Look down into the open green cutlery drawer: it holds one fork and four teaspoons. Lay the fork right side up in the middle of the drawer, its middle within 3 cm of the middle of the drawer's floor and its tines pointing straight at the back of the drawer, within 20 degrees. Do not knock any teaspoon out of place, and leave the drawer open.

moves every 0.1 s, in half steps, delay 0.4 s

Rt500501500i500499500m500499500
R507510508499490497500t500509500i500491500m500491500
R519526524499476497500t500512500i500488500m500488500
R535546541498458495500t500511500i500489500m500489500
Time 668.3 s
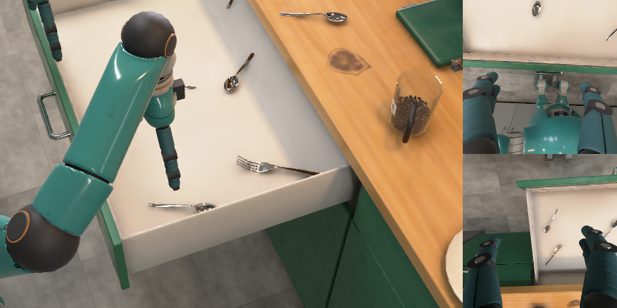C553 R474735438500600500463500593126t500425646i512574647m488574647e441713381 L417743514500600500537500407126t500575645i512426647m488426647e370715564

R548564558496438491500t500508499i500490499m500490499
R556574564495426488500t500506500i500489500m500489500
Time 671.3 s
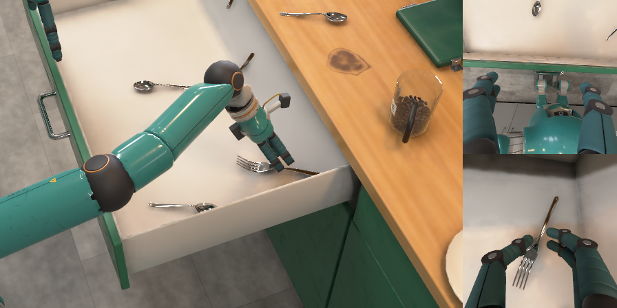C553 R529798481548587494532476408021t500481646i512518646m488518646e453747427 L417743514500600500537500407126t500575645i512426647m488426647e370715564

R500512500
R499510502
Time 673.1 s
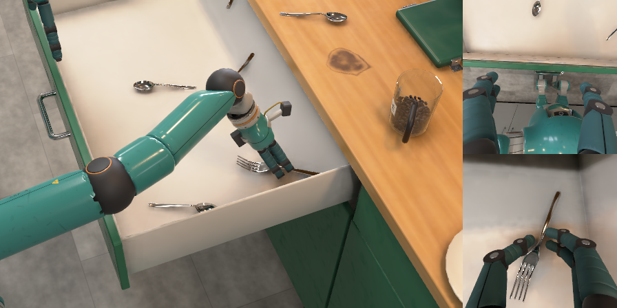C553 R529803480548587492529476408014t500484645i512516647m488516647e453750428 L417743514500600500537500407126t500575645i512426647m488426647e370715564

Rt500504500i500495500m500495500
Rt500499500i500494500m500495500
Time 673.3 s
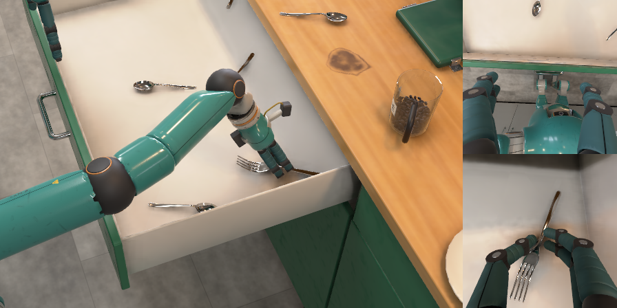C553 R529803480548587492529476408009t500487645i512513647m488513647e453750428 L417743514500600500537500407126t500575645i512426647m488426647e370715564

Rt500505498i500496498m500496498
Rt500515493i500489495m500490495
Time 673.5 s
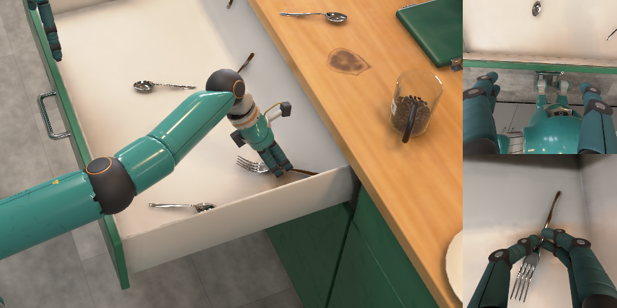C553 R529803481548587492529476408003t500490645i512510647m488510647e453750428 L417743514500600500537500407126t500575645i512426647m488426647e370715564

Rt500524486i500483491m500484491
Rt500524485i500483491m500481490
R501502498t500521488m500478489
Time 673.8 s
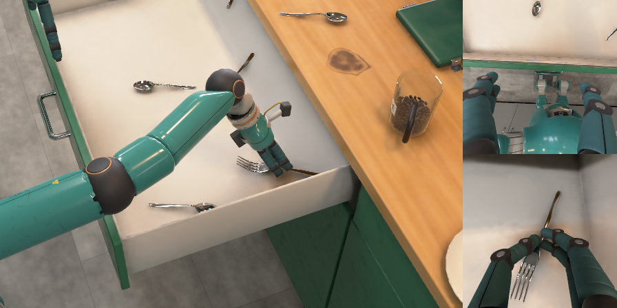C553 R529803480548587492529475408001t500491646i512509647m488508647e453750428 L417743514500600500537500407126t500575645i512426647m488426647e370715564

R500500500t500517490m500481490
R500492500
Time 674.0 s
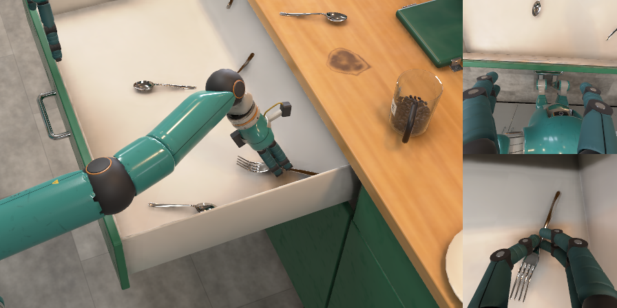C553 R529803480548587492529475408000t500492645i512506646m488508647e453750428 L417743514500600500537500407126t500575645i512426647m488426647e370715564

R497478501t500518489m500482491
R490460501t500513493i500490496m500489495
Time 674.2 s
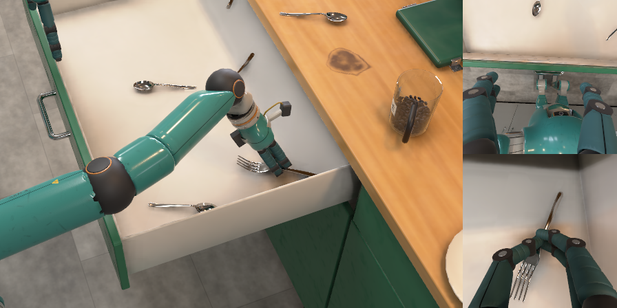C553 R529803480548587492529475408000t500500641i512502644m488506646e453750428 L417743514500600500537500407126t500575645i512426647m488426647e370715564

R475446505t500507496i500495498m500494497
R468444505t500505497i500497498m500496498
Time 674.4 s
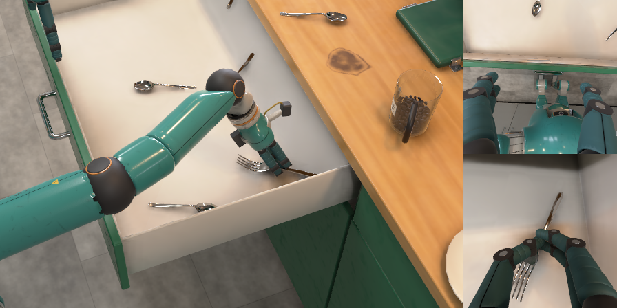C553 R529803480548587492529475408000t500499642i512502644m488506646e453750428 L417743514500600500537500407126t500575645i512426647m488426647e370715564

R478464504i500496498
R493488501t500506497
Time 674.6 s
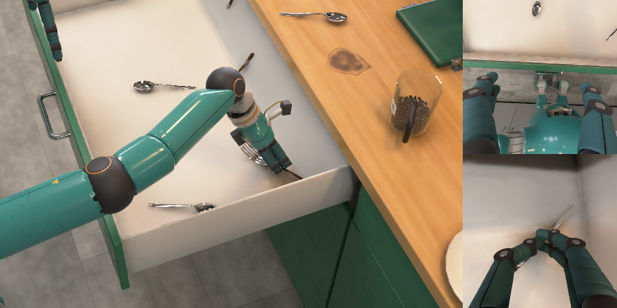C553 R529801480548587492529475408000t500499642i512502644m488502644e453749428 L417743514500600500537500407126t500575645i512426647m488426647e370715564

hold
hold
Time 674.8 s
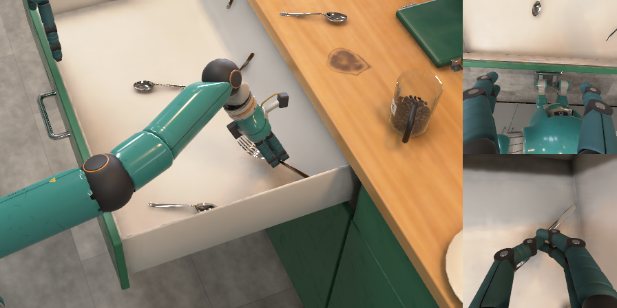C553 R527795481548587492529476408000t500499643i512503645m488502645e453745426 L417743514500600500537500407126t500575645i512426647m488426647e370715564

R488492509508512502500
R474486518514526503500
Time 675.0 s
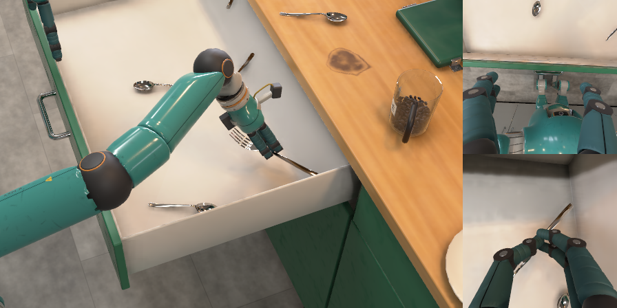C553 R524791481548587492529476408000t500498643i512503644m488502644e453742425 L417743514500600500537500407126t500575645i512426647m488426647e370715564

R460478528522538505500
R449476536528550506500
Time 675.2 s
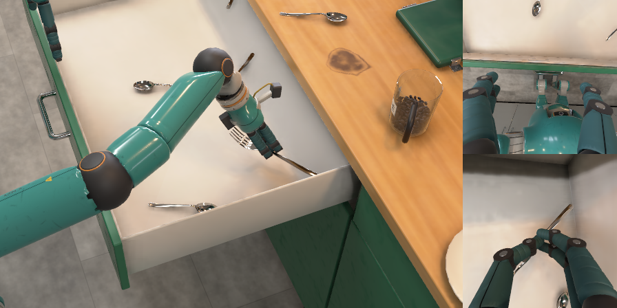C553 R524791481548587492529476408000t500498643i512503645m488502644e453742425 L417743514500600500537500407126t500575645i512426647m488426647e370715564

R445476539528556506500
R444478540528558508500
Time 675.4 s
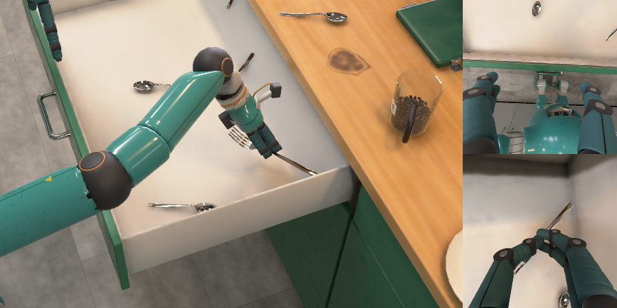C553 R523790482547588493526478406000t500498643i512503645m488503645e452742425 L417743514500600500537500407126t500575645i512426647m488426647e370715564

R444482540527558510500
R444484540527560510500
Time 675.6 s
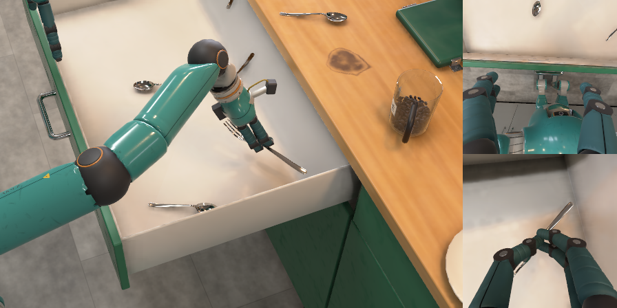C553 R518788485545589493513486402000t500498643i512503645m488503645e452740427 L417743514500600500537500407126t500575645i512426647m488426647e370715564

R444486540525560509500
R445490539523560508500t500508496i500494497m500494497
